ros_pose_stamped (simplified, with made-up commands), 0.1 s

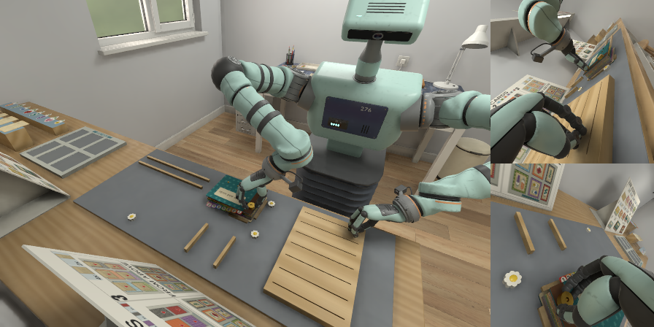R 540 -165 874, 0 1 -100, 44 -90 -1, 14, tips 12 26 104, 19 52 104, 5 52 105. L 480 97 858, 24 -34 -91, -51 76 -41, 0, tips 12 -41 100, 21 -40 103, 3 -35 102. Base. Camera 957 35 1345, -72 -38 -58, -48 88 2
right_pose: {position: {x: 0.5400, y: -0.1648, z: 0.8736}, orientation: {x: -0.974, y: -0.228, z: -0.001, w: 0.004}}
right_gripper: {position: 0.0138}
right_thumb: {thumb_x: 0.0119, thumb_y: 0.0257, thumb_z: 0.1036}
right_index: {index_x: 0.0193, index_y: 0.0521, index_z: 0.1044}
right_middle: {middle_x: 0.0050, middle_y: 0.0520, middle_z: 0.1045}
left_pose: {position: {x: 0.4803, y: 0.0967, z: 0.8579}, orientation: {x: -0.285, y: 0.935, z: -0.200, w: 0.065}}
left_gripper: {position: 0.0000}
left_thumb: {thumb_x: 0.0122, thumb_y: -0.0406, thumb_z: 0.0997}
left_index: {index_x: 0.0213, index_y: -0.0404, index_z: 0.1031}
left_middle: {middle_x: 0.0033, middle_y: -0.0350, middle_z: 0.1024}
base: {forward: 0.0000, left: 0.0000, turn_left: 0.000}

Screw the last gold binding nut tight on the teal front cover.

right_pose: {position: {x: 0.5415, y: -0.1649, z: 0.8723}, orientation: {x: -1.000, y: 0.010, z: -0.002, w: 0.000}}
right_gripper: {position: 0.0000}
right_thumb: {thumb_x: 0.0149, thumb_y: 0.0455, thumb_z: 0.0962}
right_index: {index_x: 0.0183, index_y: 0.0439, index_z: 0.1019}
right_middle: {middle_x: 0.0050, middle_y: 0.0409, middle_z: 0.1000}
left_pose: {position: {x: 0.4812, y: 0.0963, z: 0.8540}, orientation: {x: -0.285, y: 0.936, z: -0.199, w: 0.063}}
left_thumb: {thumb_x: 0.0071, thumb_y: -0.0348, thumb_z: 0.1014}
left_index: {index_x: 0.0212, index_y: -0.0404, index_z: 0.1031}
left_middle: {middle_x: 0.0004, middle_y: -0.0418, middle_z: 0.1069}
base: {forward: 0.0000, left: 0.0001, turn_left: 0.000}
